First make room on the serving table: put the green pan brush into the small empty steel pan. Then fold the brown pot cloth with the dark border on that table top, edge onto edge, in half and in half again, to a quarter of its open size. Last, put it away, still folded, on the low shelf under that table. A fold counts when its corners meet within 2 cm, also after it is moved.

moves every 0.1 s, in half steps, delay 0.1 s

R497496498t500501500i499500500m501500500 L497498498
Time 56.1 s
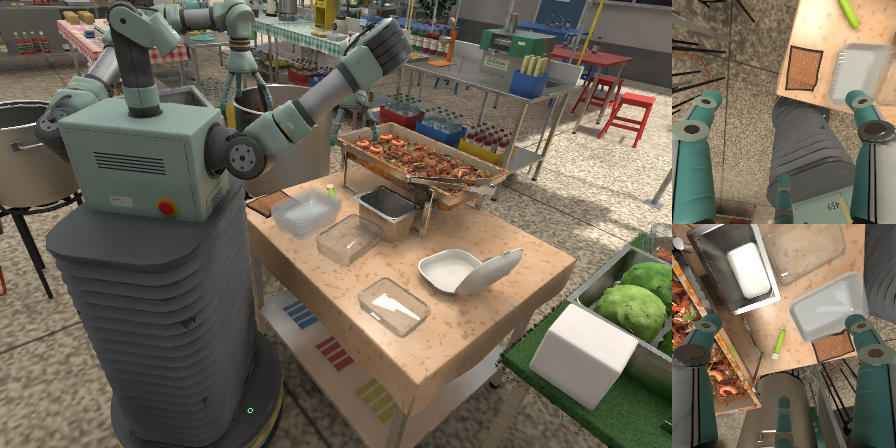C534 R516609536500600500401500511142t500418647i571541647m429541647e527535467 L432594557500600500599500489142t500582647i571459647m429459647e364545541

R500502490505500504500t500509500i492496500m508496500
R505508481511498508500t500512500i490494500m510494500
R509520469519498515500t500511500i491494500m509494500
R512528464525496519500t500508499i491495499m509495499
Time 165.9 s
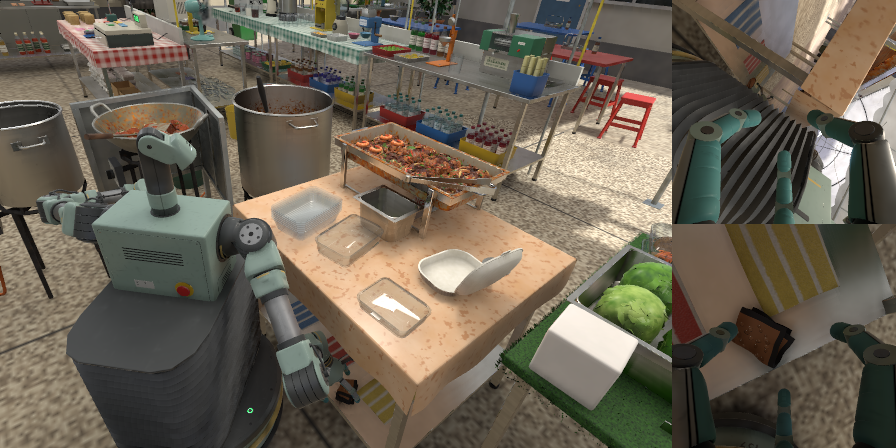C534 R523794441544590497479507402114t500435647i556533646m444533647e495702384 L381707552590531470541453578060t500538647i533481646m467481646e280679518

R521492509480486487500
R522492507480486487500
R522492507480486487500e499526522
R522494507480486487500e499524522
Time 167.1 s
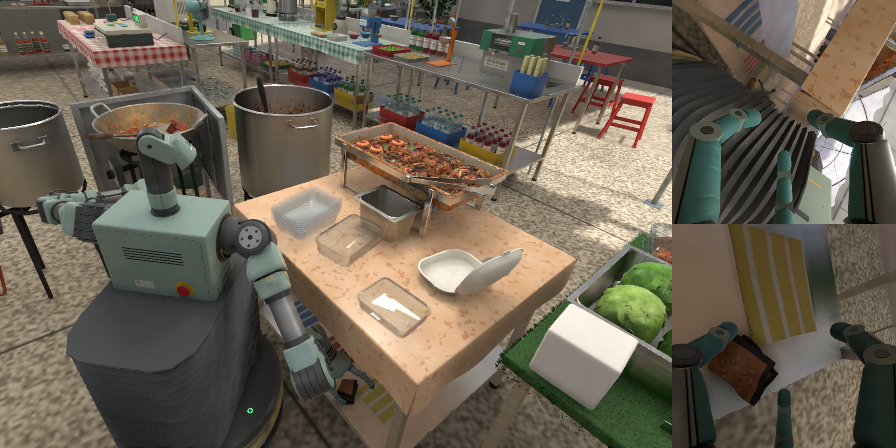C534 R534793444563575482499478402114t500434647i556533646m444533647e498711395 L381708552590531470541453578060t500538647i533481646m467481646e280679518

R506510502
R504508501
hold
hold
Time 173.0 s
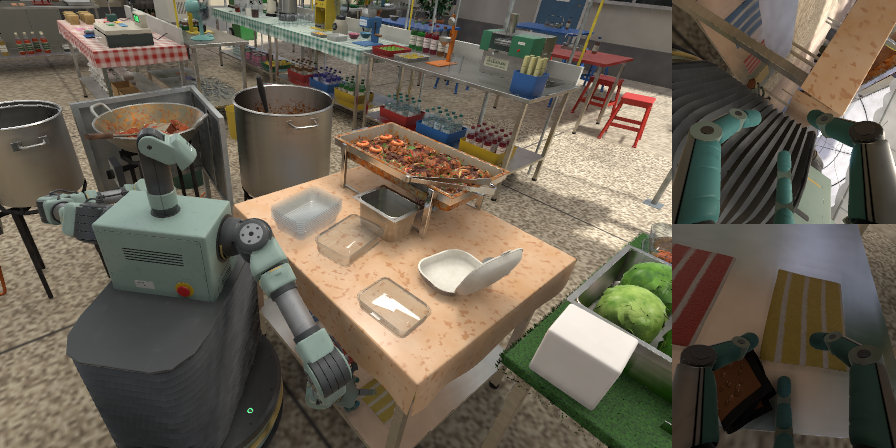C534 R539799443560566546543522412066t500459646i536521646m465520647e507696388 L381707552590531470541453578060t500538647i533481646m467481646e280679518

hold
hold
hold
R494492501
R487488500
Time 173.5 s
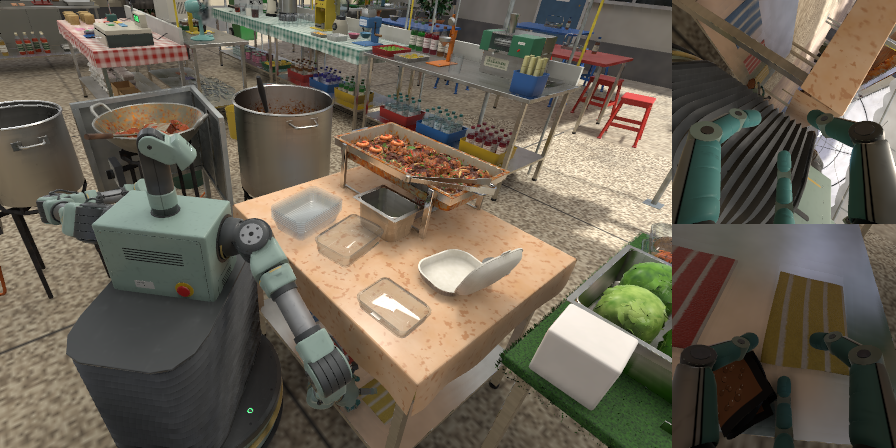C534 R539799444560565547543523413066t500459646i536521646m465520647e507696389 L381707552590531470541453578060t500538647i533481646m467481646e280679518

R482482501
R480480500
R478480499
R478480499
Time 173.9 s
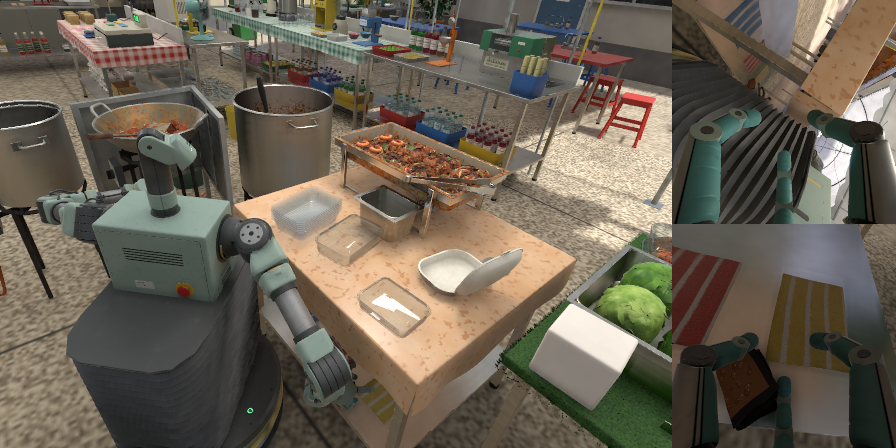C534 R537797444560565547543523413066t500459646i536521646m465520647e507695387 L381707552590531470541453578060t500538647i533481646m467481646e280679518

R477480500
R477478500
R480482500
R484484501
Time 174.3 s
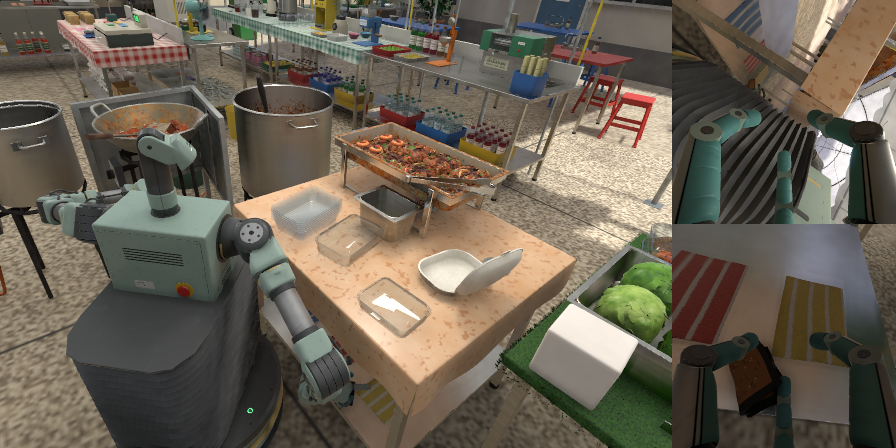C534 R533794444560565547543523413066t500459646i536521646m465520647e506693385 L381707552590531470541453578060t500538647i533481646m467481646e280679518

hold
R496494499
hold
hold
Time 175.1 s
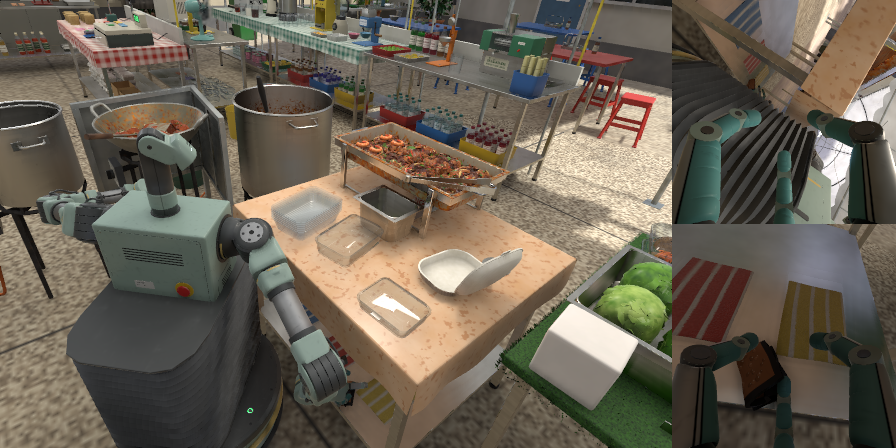C534 R530792444560562550545525414066t500459646i536521646m465520647e504692384 L381707552590531470541453578060t500538647i533481646m467481646e280679518

R493498490527490485500
R491498488529488482500
R491498488530488480500
R490498487530486480500
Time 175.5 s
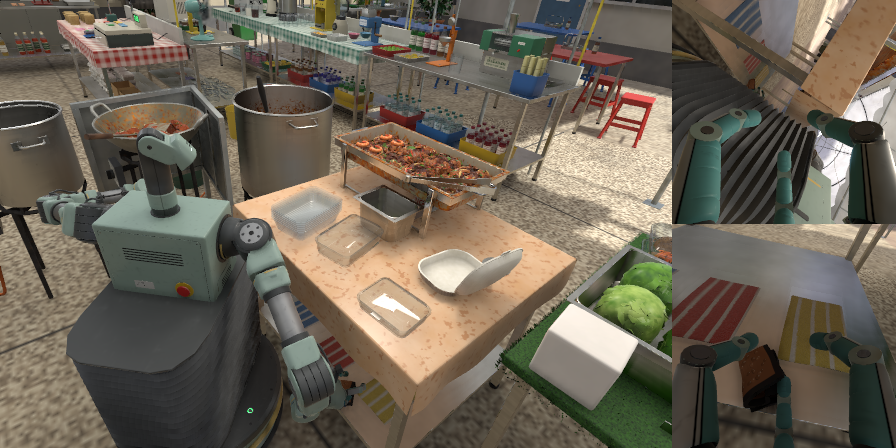C534 R529791442562547563553533422066t500459646i536521646m465520647e498696382 L381707552590531470541453578060t500538647i533481646m467481646e280679518

R490498490532486481500
R491498488532486481500
R492498491528488483500
R492498491522490487500
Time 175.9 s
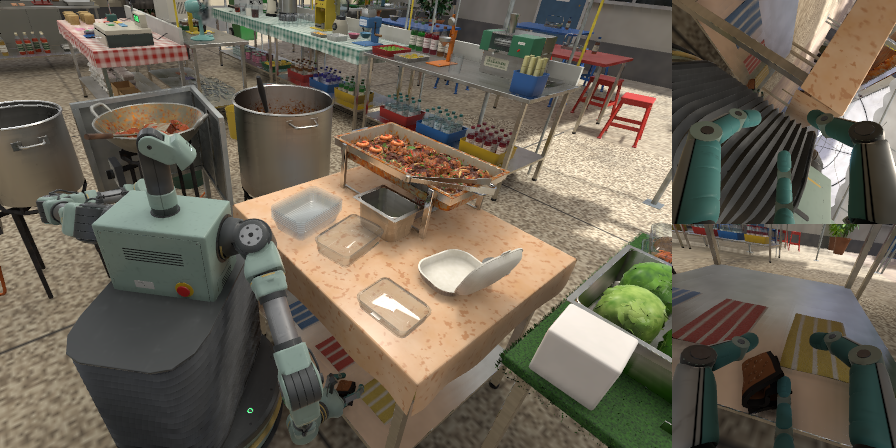C534 R528790441561527574564539434066t500459646i536521646m465520647e491704384 L381707552590531470541453578060t500538647i533481646m467481646e280679518

R495498494517494491500
R496498495513496492500
hold
hold
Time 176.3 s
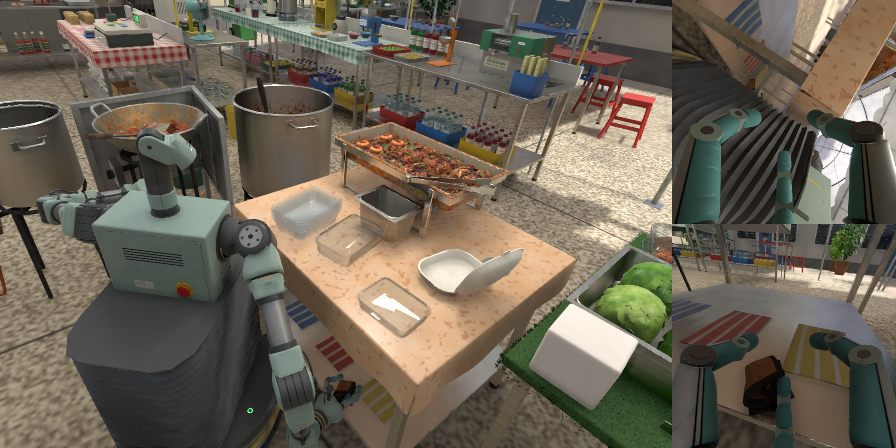C534 R527790440559516579569542440066t500459646i536521646m465520647e487710388 L381707552590531470541453578060t500538647i533481646m467481646e280679518

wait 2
R505500496
R509502494
R513502492
R513502492
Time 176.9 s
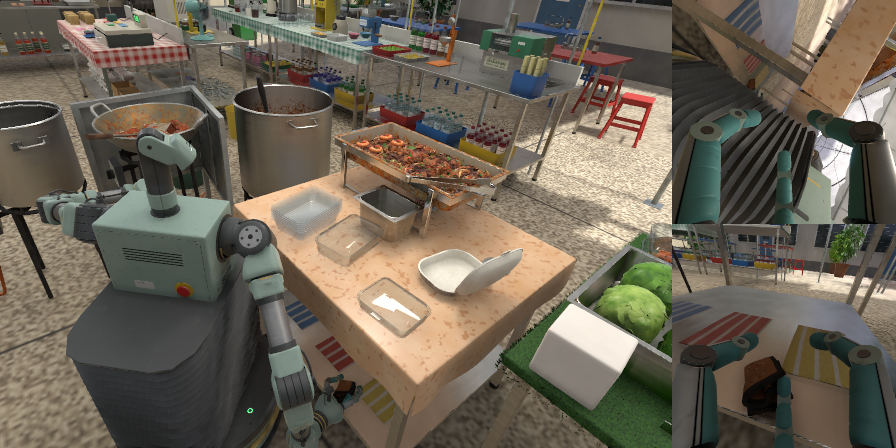C534 R527790439559515579569542441066t500459646i536521646m465520647e487712388 L381707552590531470541453578060t500538647i533481646m467481646e280679518

R513502492
R512502494
hold
hold
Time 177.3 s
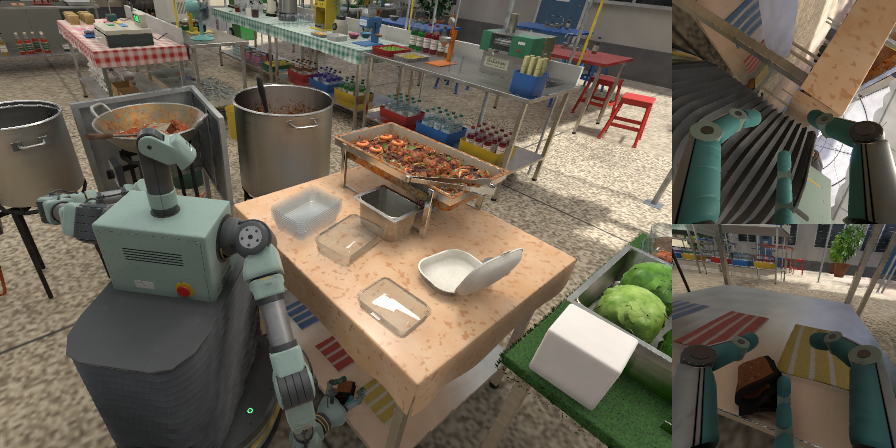C534 R530791438559515579569542441066t500459646i536521646m465520647e487712389 L381707552590531470541453578060t500538647i533481646m467481646e280679518

hold
R506502499495500504500
R510504500488500506500
R516506499480500510500
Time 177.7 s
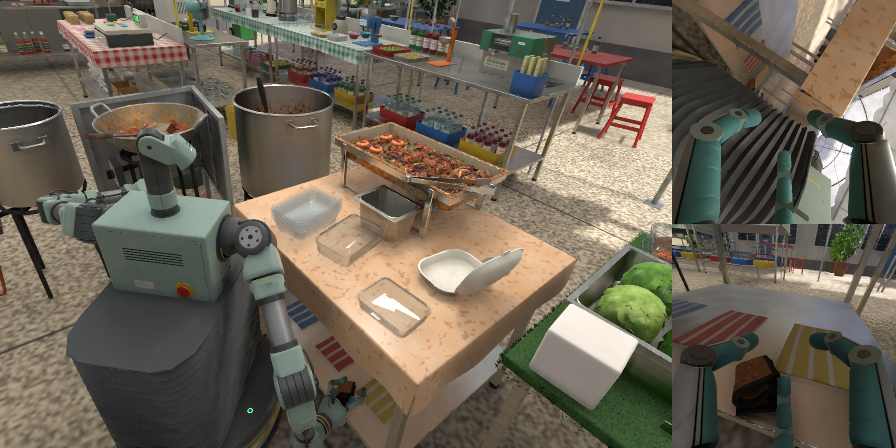C534 R531791438559517579568541440066t500459646i536521646m465520647e488712389 L380707552590531470541453578060t500538647i533481646m467481646e280679518

R518506499473500512500
R518504499468500516500
R518502499467498517500
R517500501465498519500
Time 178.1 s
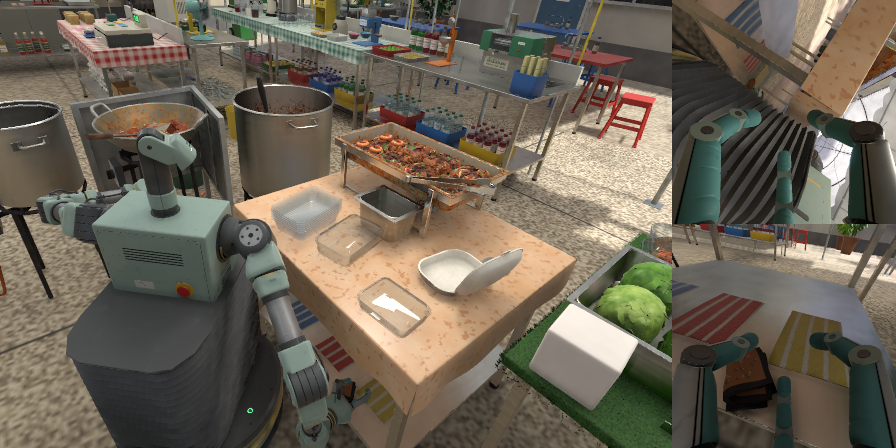C534 R534793438557533575565536434066t500459646i536521646m465520647e495705387 L381707552590531470541453578060t500538647i533481646m467481646e280679518

R517500501465500519500
R514500501468500516500
R513500500472500514500
R510500500480500510500
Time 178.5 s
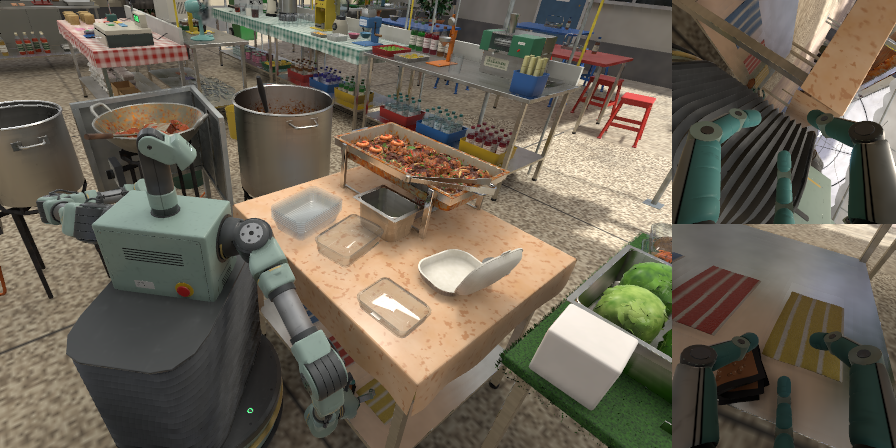C534 R536794438553553566562529427066t500459646i536521646m465520647e504694386 L381707552590531470541453578060t500538647i533481646m467481646e280679518

R507498500484500508500
hold
hold
hold
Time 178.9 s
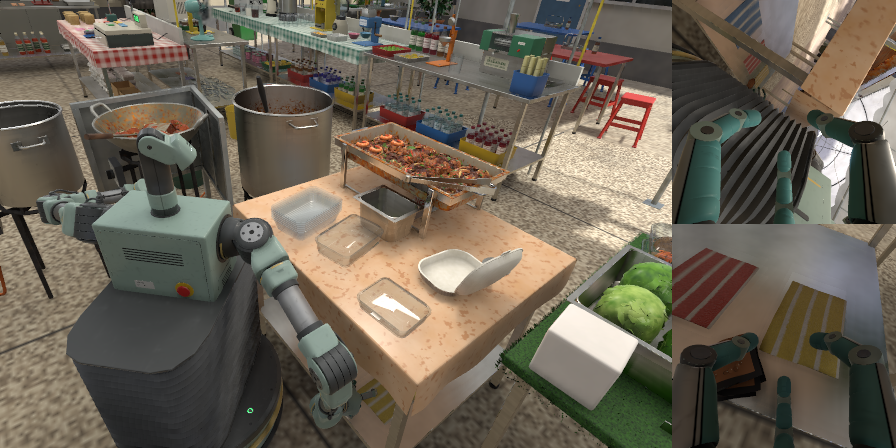C534 R537794438550561561561525425066t500459646i536521646m465520647e509689386 L381707552590531470541453578060t500538647i533481646m467481646e280679518

hold
R498500499497506500500t500496500i504502500m496502500
R496500499493514500500t500487500i511506500m489506500
R494500501490524500500t500483500i515509500m485509500
R492500501488530499500
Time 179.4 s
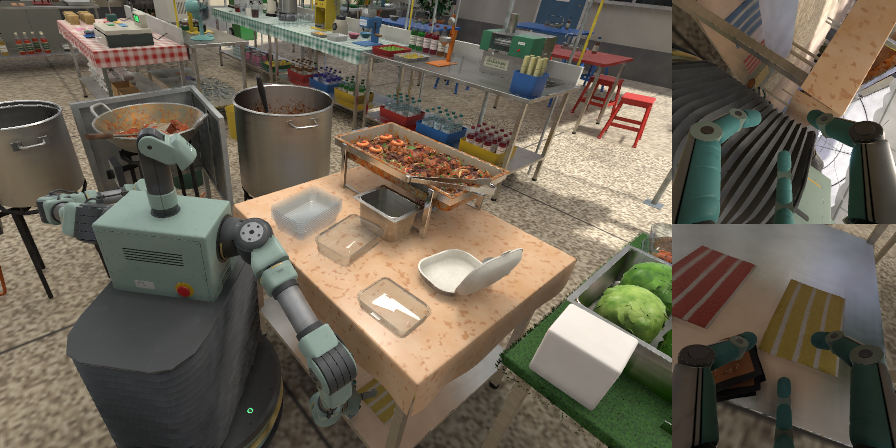C534 R537794438552563558559524423074t500455647i539522646m461522647e509689386 L381707552590531470541453578060t500538647i533481646m467481646e280679518

R490500503486534499500t500493500
R490500503484536498500
R490500503483538499500
R489500502483540499500
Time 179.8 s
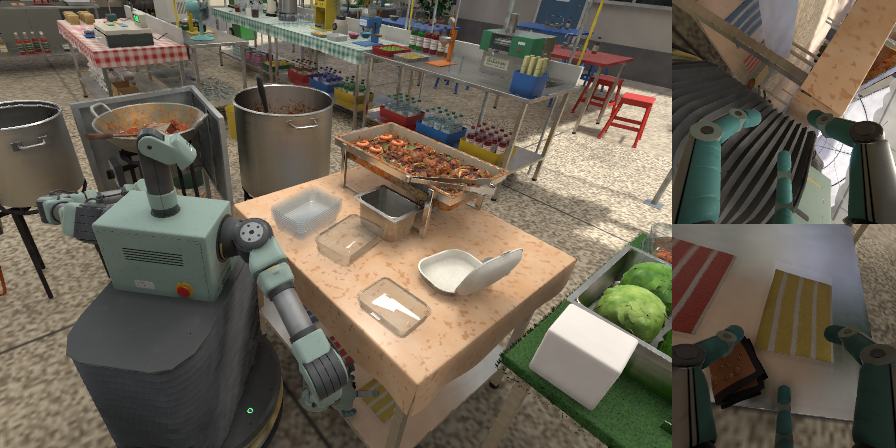C534 R536795438562566542543517411101t500441647i551529646m450529647e504692384 L381707552590531470541453578060t500538647i533481646m467481646e280679518

R489502502480540500500
R489502502480540500500
R489502502480540500500
R489502502483540499500
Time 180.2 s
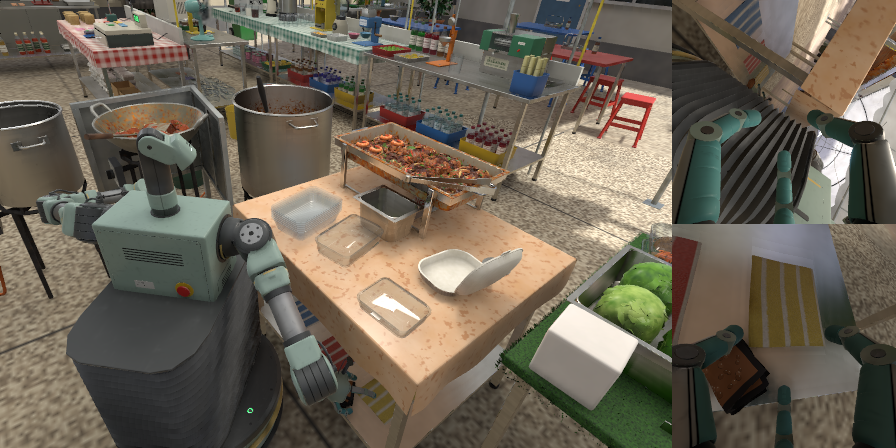C534 R535795437570569519521506402101t500441647i551530646m450529647e499698384 L381707552590531470541453578060t500538647i533481646m467481646e280679518

R490504503483540499500
R490504503483540499500
R490502503483540499500
R490502503483540499500
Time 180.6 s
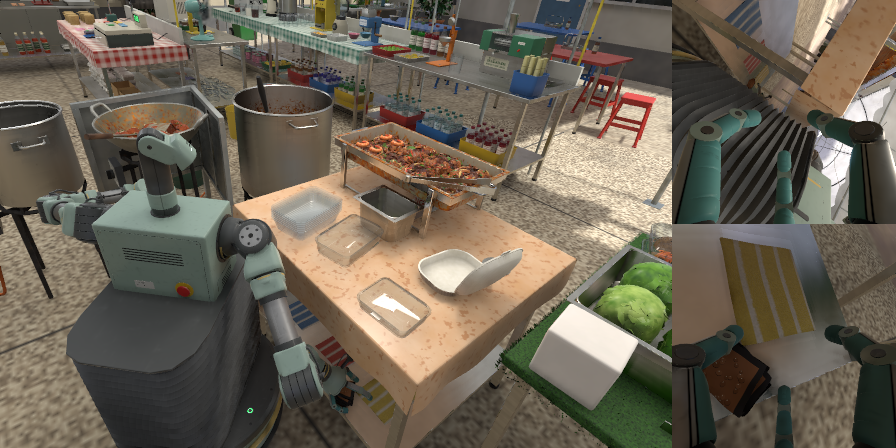C534 R533796437572570495497496400101t500441647i551530646m449529647e491708387 L381707552590531470541453578060t500538647i533481646m467481646e280679518

R490502503483540499500
R493504502483538499500
R493506502484534501500
R495508504486528502500
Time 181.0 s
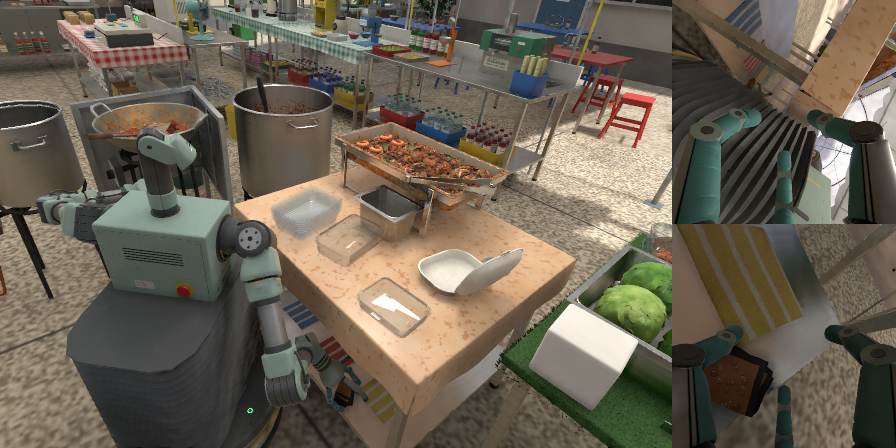C534 R532796437568568471474485405101t500441647i551530646m449529647e481720395 L380707552590531470541453578060t500538647i533481646m467481646e280679518

R495514504488522503500
R495516504491518506500
R498516503494512505500
R498512503496508505500
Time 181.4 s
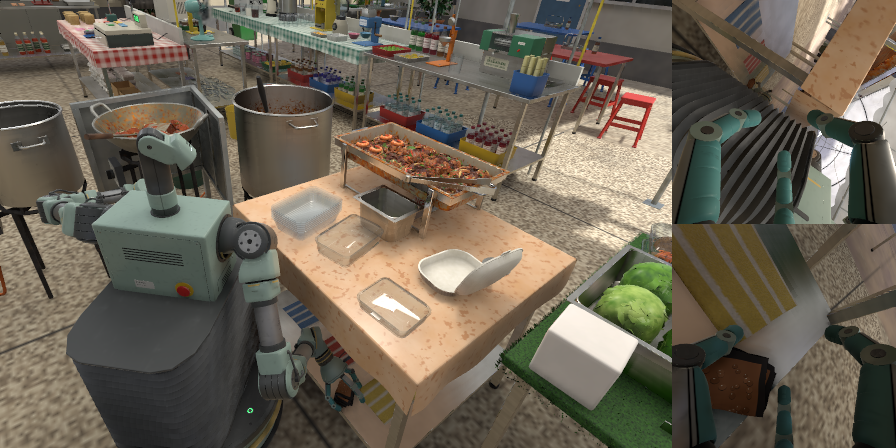C534 R531798437561566456460478411101t500441647i551530646m449529647e476728403 L380708552590531470541453578060t500538647i533481646m467481646e280679518

hold
R499502502499502502500
hold
hold
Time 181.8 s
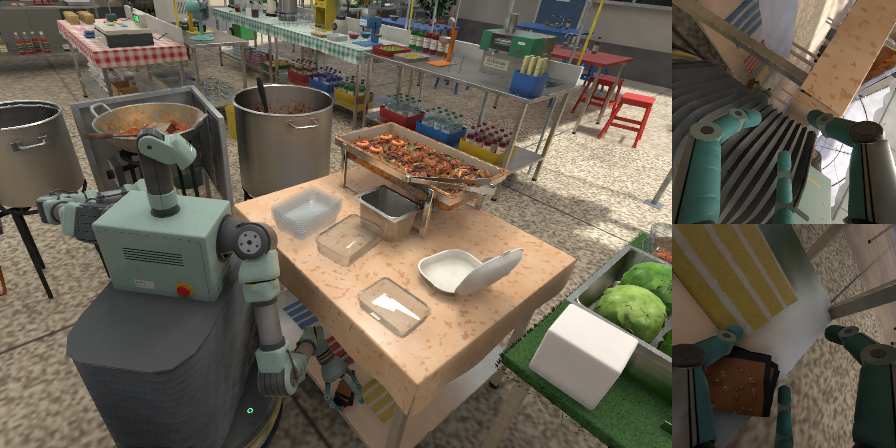C534 R530800437558566453458475413101t500441647i551530646m449529647e475730406 L380707552590531470541453578060t500538647i533481646m467481646e280679518

hold
R501498498500498500500t500510500i492495500m507495500
Rt500514500i489494500m510494500
R500498500502496501500i489494500m510494500
R500500500502496501500i490494500m510494500
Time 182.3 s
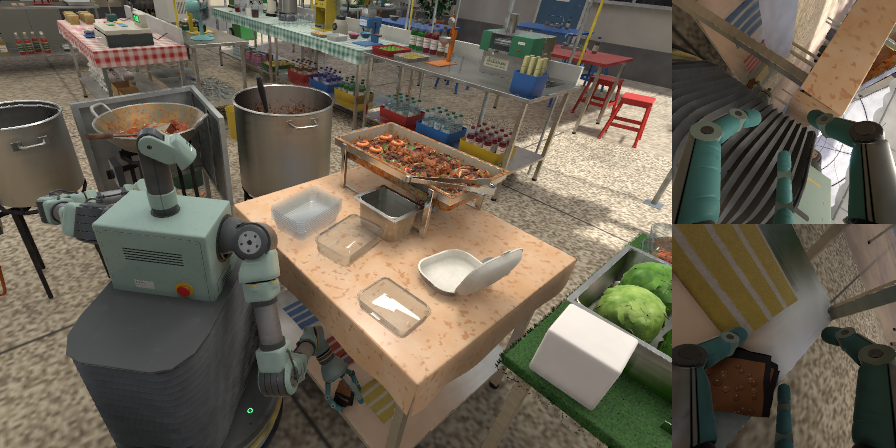C534 R530800437558566453458475413088t500449647i545526646m454526647e476730406 L380707552590531470541453578060t500538647i533481646m467481646e280679518

R500502500503494500500t500503500i496497500m504498500
R500502500503494500500t500504500i496497500m504498500
R500502500503494500500t500502500
R502502501504494501500t500502500i497498500m504498500
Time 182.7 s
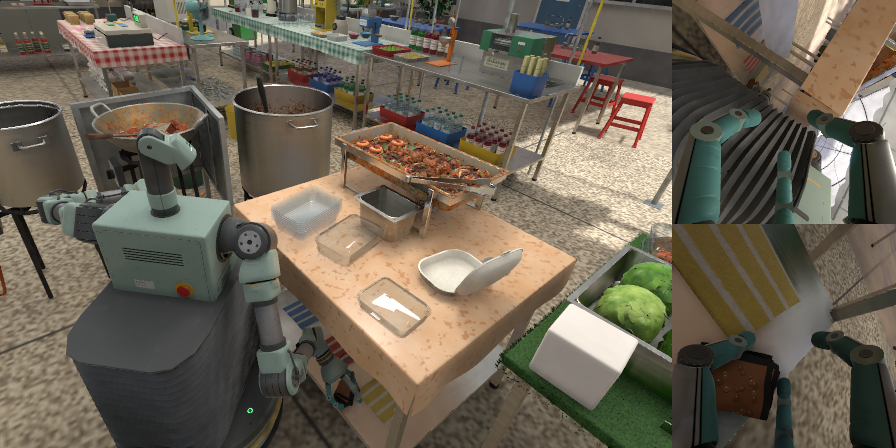C534 R530800438559567455461476411071t500456647i537521646m462522647e476729405 L380707552590531470541453578060t500538647i533481646m467481646e280679518

R502502501t500502500i496498500
R502502501503494500500m504498500
R500502500503494500500t500503499m503498499
R500504500503492500500i498499500e502494491
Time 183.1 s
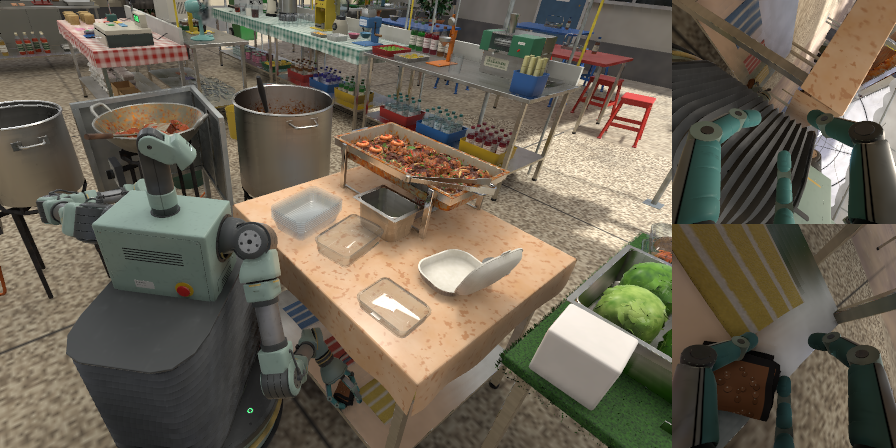C534 R531801438561568459464477410064t500459647i534519647m466520647e478727403 L380707552590531470541453578060t500538647i533481646m467481646e280679518

R500504500504494501500t500502500
R499504502503494500500
R500500500503496500500m500500501
hold
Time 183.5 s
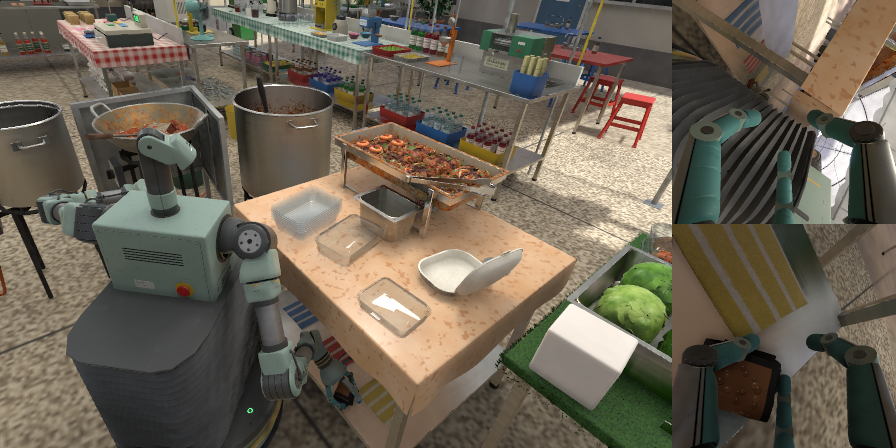C534 R531802438562568462467479408060t500461646i532519647m468519646e478726402 L380707552590531470541453578060t500538647i533481646m467481646e280679518

Rt500501500
hold
Rm501499500
hold
R500500500500498500500t500502500i497499500m503498500
R500502500502494501500i497498499m503498499
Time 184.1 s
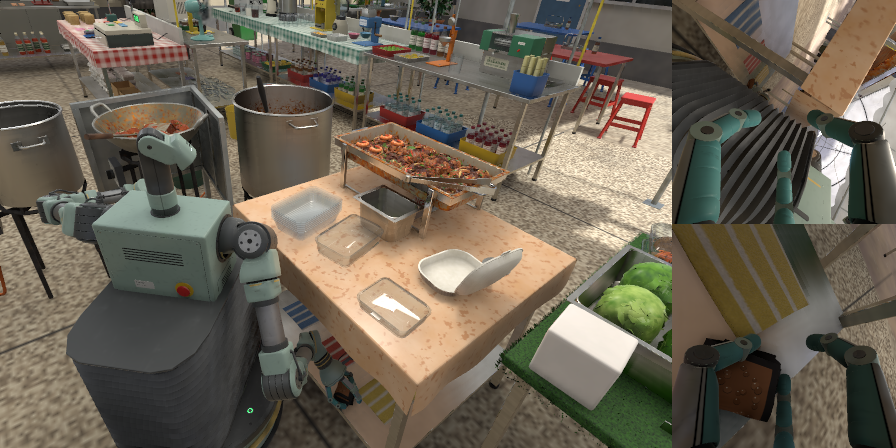C534 R531802438563569463468480407059t500462647i532518647m468518647e478726401 L380707552590531470541453578060t500538647i533481646m467481646e280679518

R500502500503492500500t500503499i497498499
R500502500503490500500i497498499m503499499
R500502500504490498500t500502500i498499500m502499500
R500502500506488499500
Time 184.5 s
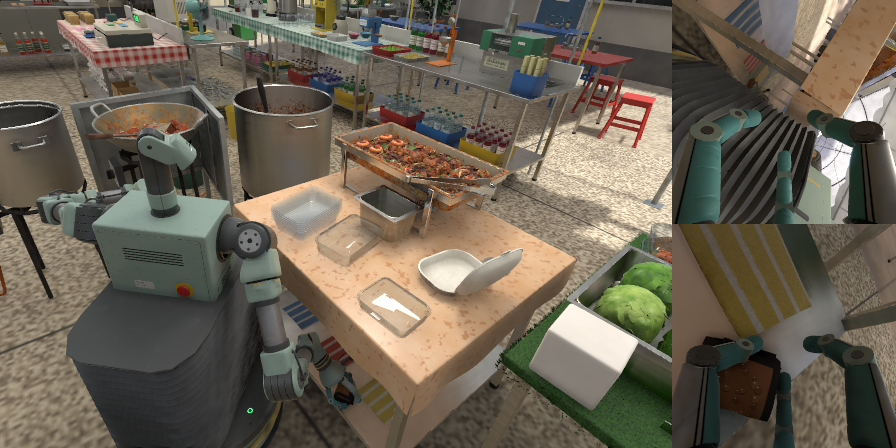C534 R531802438565569467473481406051t500465646i528516646m471517646e480725400 L380707552590531470541453578060t500538647i533481646m467481646e280679518

R498502499504488501500t500501500
R500502500504488501500t500502500i499499500m501499500
R500502500506486499500i498499500
R501502498506484499500m501499500
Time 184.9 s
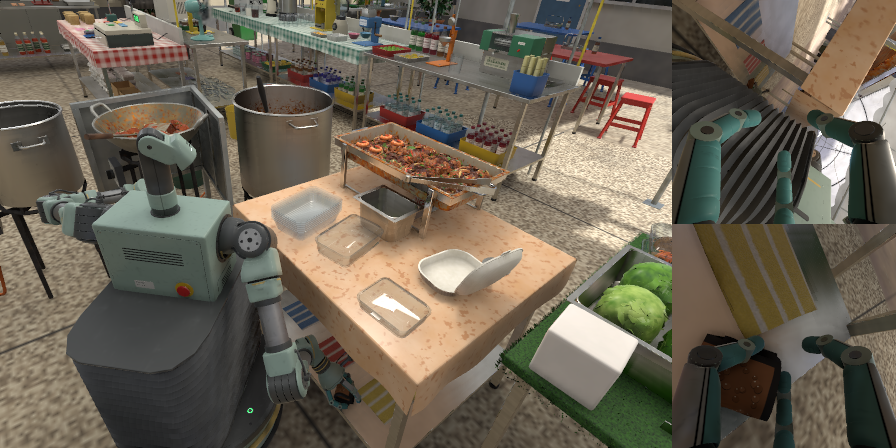C534 R531803439567570474479483404049t500466646i527516646m473516646e482722398 L380707552590531470541453578060t500538647i533481646m467481646e280679518

R501500498506484499500t500501500m502499500
R500502500506482499500t500502500i499499500
R498502499506484499500i499499500
Rm501499500
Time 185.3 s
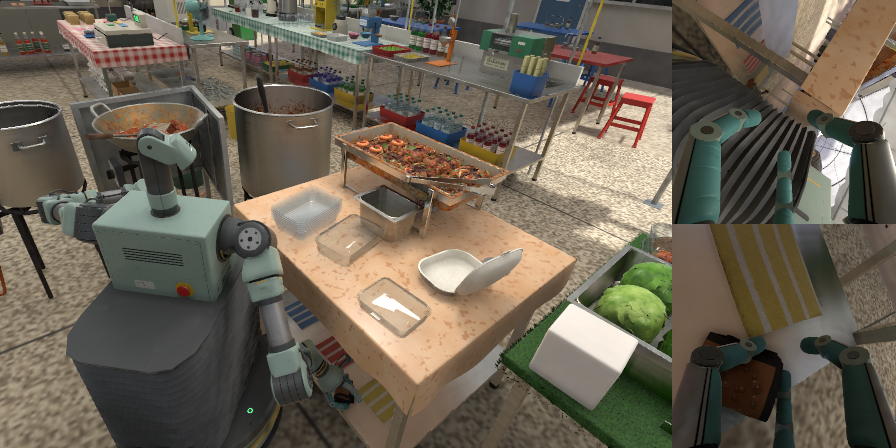C534 R531804439569570483489486402045t500468646i526515646m474515646e485719395 L380707552590531470541453578060t500538647i533481646m467481646e280679518

Rt500501500i498499500m501499500
Rt500501500m501499500
Rm501499500
Rt500502500m501499500
Ri499500500m501499500
R501498498499496502500t500501500i500500501
R500496497495490504500t500499500i502501500m499501500
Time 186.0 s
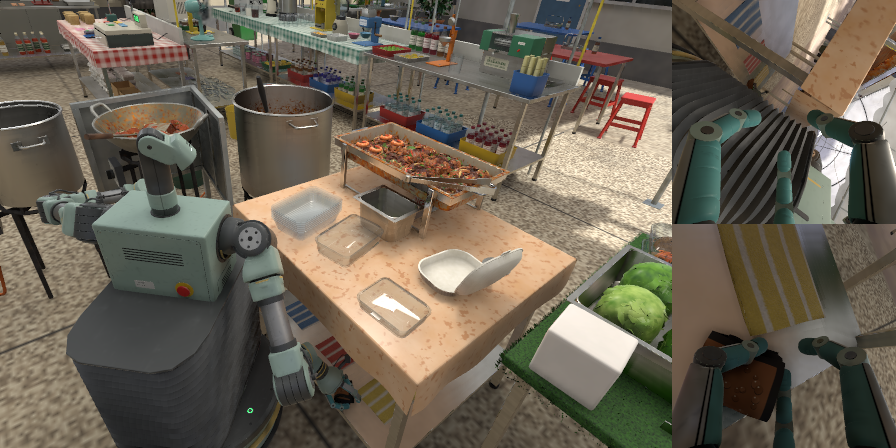C534 R531804439570570486492488401040t500471646i524514646m476514646e487717394 L380707552590531470541453578060t500538647i533481646m467481646e280679518

R500496497492484507500i503501501m498501501
R502496497491478508500
R502496497492474507500
R504498498494470505500
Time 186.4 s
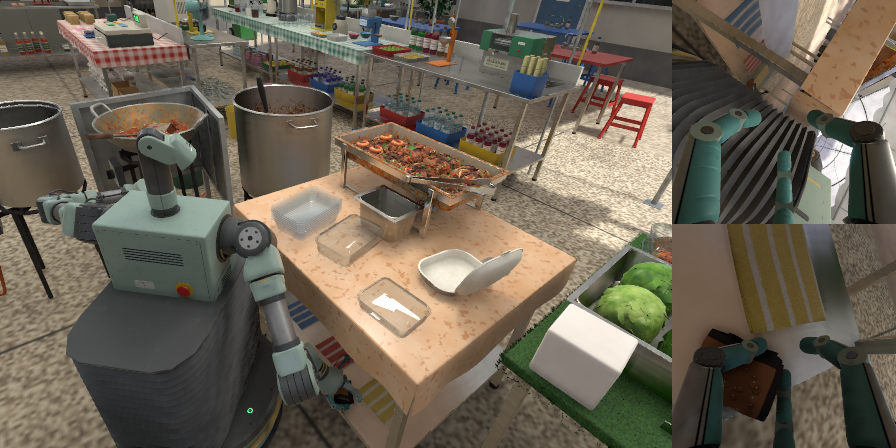C534 R531803439569572489500484401043t500470646i526514647m475515647e490714393 L381707552590531470541453578060t500538647i533481646m467481646e280679518

R503498500496468505500i500501500m499500500
R506498502500466503500
R507498500502466501500
R507498500503464500500
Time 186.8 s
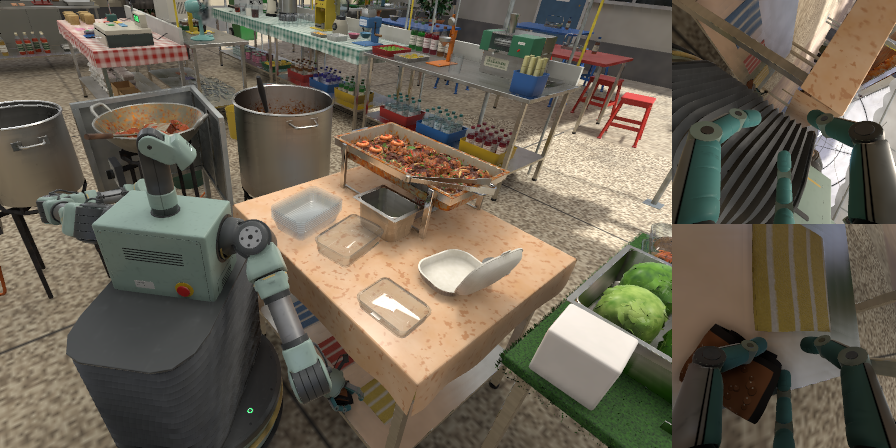C534 R531803439568573499519481404044t500470646i526515647m474515647e498709392 L381707552590531470541453578060t500538647i533481646m467481646e280679518

R507498500503466500500
R506500502502466501500
R506498502502466501500
R507498500503466500500
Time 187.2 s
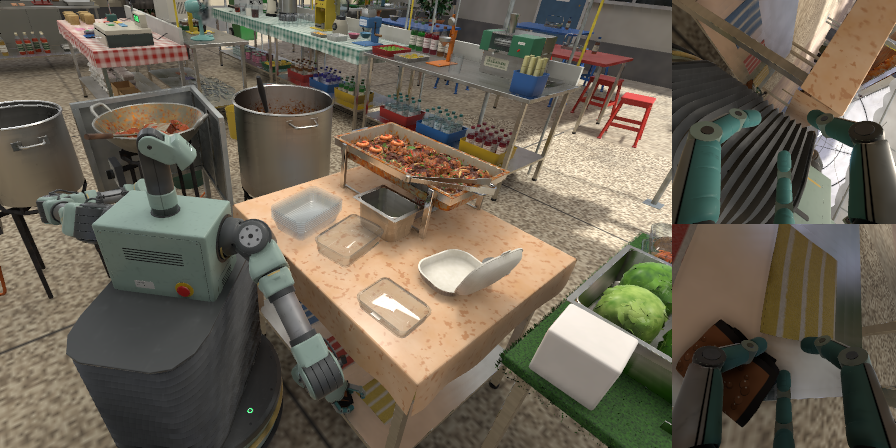C534 R532803440567573514539483409045t500470646i526515647m474515647e504703392 L381707552590531470541453578060t500538647i533481646m467481646e280679518

R507498500503468500500
R506498502503472500500e519480502
R504498501502478501500
R502500501502486501500
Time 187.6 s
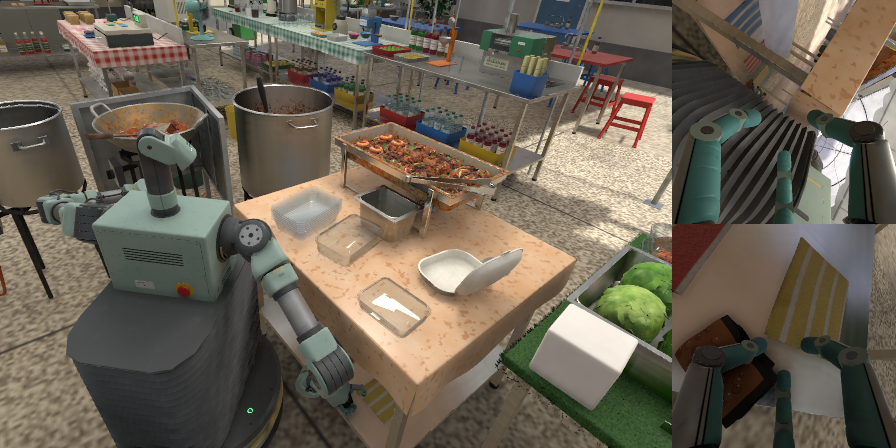C534 R534803440563573528555484418045t500470646i526515647m474515647e509699393 L381707552590531470541453578060t500538647i533481646m467481646e280679518

R502500501502492501500
hold
hold
hold
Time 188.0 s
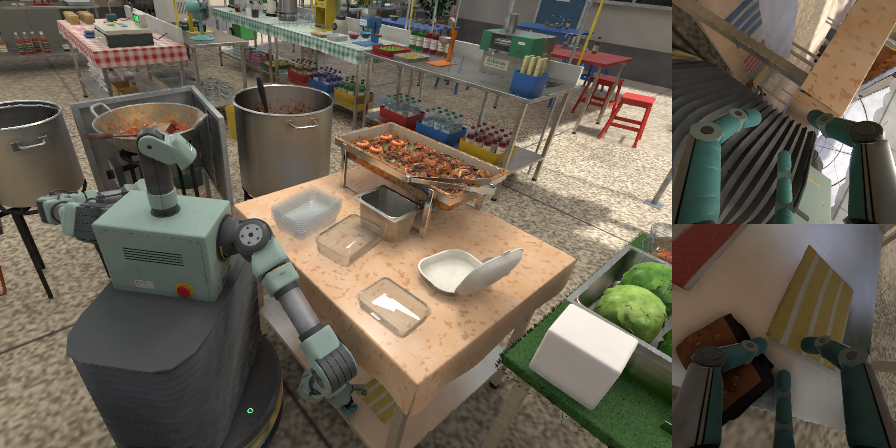C534 R534803441560573532561484422045t500470646i526515647m474515647e510698393 L381707552590531470541453578060t500538647i533481646m467481646e280679518

R502494497507500500500t500496501i504502500m496502500
R504490495516502502500t500487501i511506500m489507500
R503488492520502503500t500479500i518510500m482511500
R503488492519504505500t500475500i523513500m478513500
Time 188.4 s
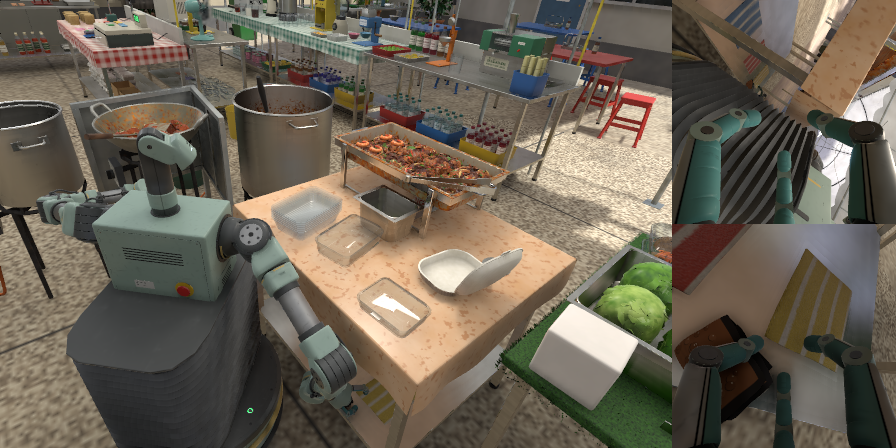C534 R534803441560571536560489421058t500462647i532519647m468518647e510697392 L381707552590531470541453578060t500538647i533481646m467481646e280679518

R503490492518506503500t500479500i519511500m475514499
R505490494513510502500m475513498
R502494494509514502500m474513497
R500496497503518500500m474512497
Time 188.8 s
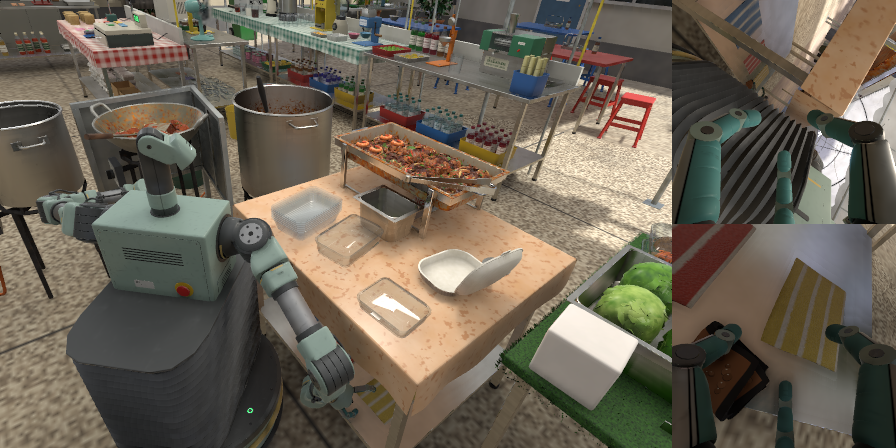C534 R535800440560569540558497418100t500438647i553530647m457527646e508696390 L380708552590531470541453578060t500538647i533481646m467481646e280679518

R497500498498522499500m474511496
R496500499496524499500m474510496
R493502500494526501500m474508496
R493502500494524501500m475507495
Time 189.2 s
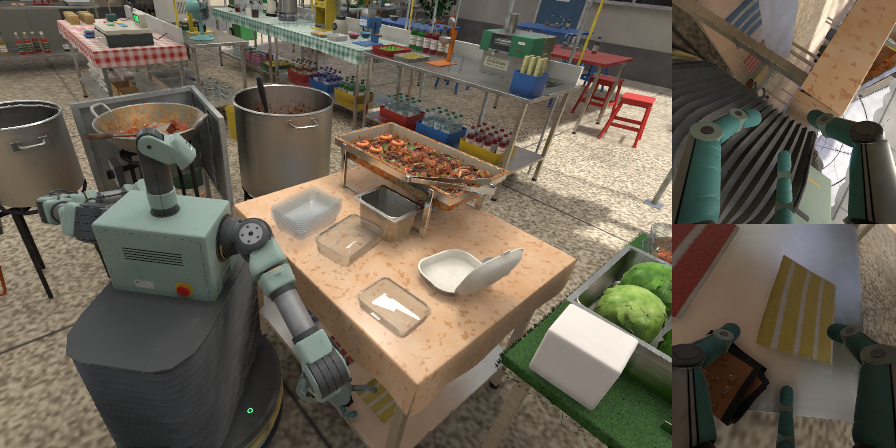C534 R535799440566568532547496412107t500437647i553531647m450533646e506697389 L380708552590531470541453578060t500538647i533481646m467481646e280679518

R493504500494522501500m476506495
R494504501496520502500m477505495
R493502502497518500500m478503496
R493502502499516502500
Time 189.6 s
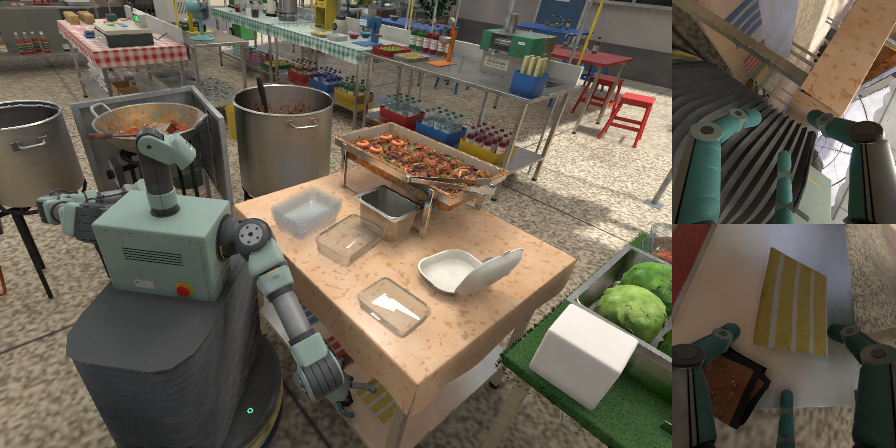C534 R535798440569569521536492407111t500437647i553531647m444537646e503700389 L380708552590531470541453578060t500538647i533481646m467481646e280679518

R493502500499516502500m481500496
R494502501499514502500m483498496
R493502502499514502500m484497497
R495502504499512502500m487496497
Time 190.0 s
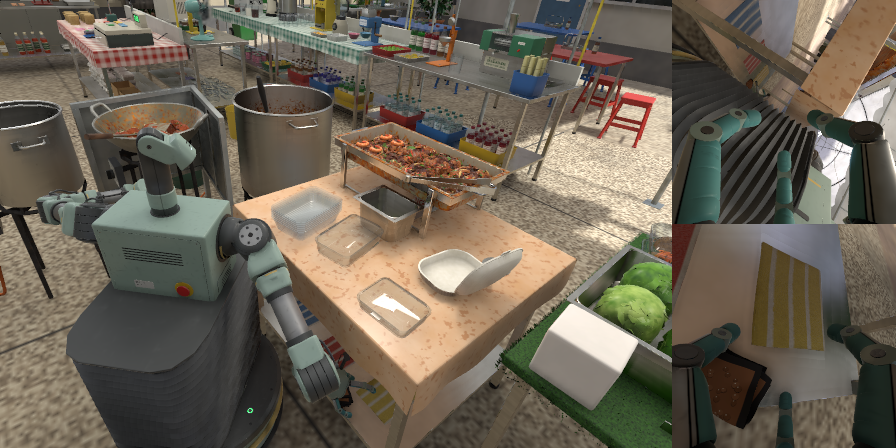C534 R535798440571569514529489405114t500437647i554531647m439537645e501702389 L380708552590531470541453578060t500538647i533481646m467481646e280679518

R495502504499512502500m489495498
R495502504499512502500m491494498
R495500504499512502500m494494499
R496500502499512502500m496494499
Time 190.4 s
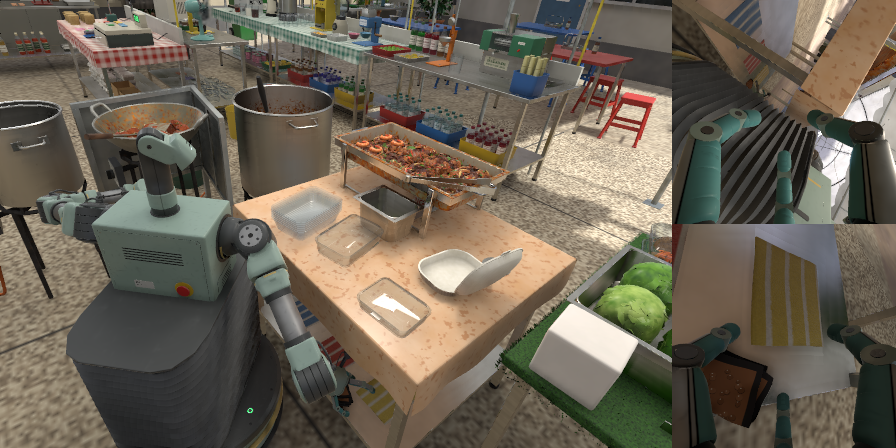C534 R534797441571570507523487404115t500437647i553531647m437534645e499704389 L380707552590531470541453578060t500538647i533481646m467481646e280679518

R494500501500510500500m498495500
R494502498500508500500m500495500
R496502499500506500500m501495501
Rm502495501
